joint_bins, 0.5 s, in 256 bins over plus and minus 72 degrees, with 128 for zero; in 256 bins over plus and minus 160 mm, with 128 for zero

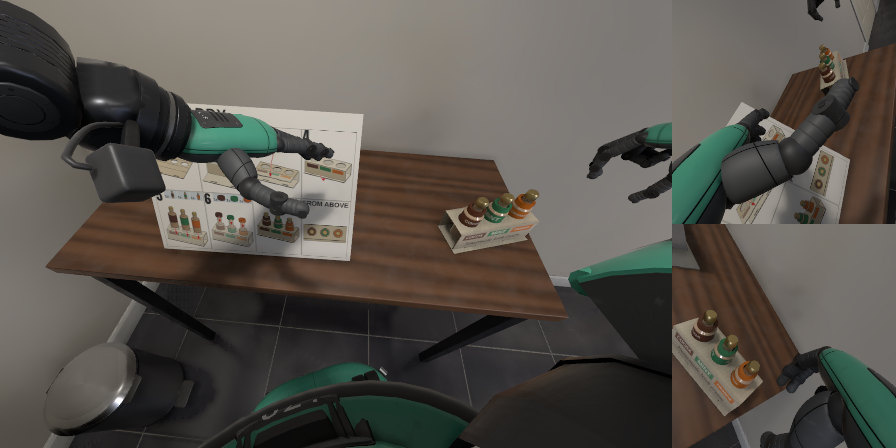R joints 67 130 -75 101 137 -53 -54, 273 -603 204, 2 0 -100, 98 22 2, 52, tips 15 13 125, 23 80 125, 6 80 126, -10 40 66, -21 39 59. L joints 83 47 -66 130 81 -63 15, 368 -14 240, 5 -12 -99, -38 91 -14, 82, tips 116 -44 45, 27 -143 97, 3 -139 116, -7 -127 114, -17 -39 55. Torso joints 263. Base. Camera 120 -24 488, 57 -20 -80, -29 -96 3

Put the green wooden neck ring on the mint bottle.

done
